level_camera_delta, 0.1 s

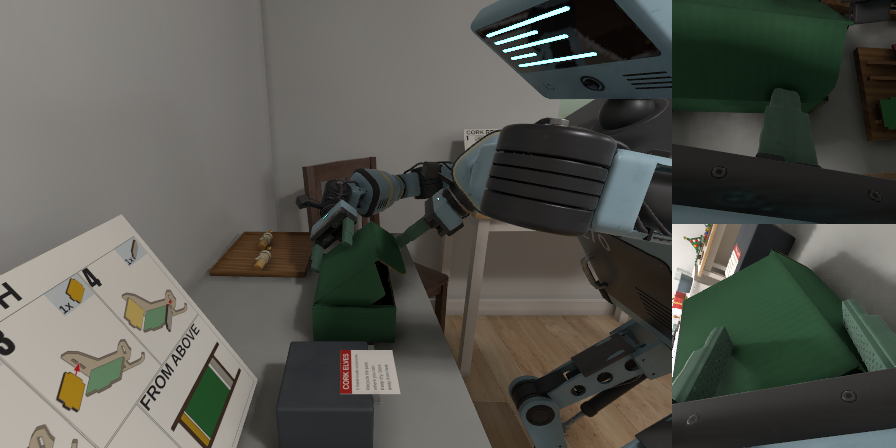R -15 300 673, -5 34 -94, -66 70 28, 90. L 130 267 663, -72 67 17, 22 -1 98, 0. Base. Camera 396, -1 33 94, 100 2 0

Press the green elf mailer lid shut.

R504505500501497505501 L484512500501500507500 B500500500
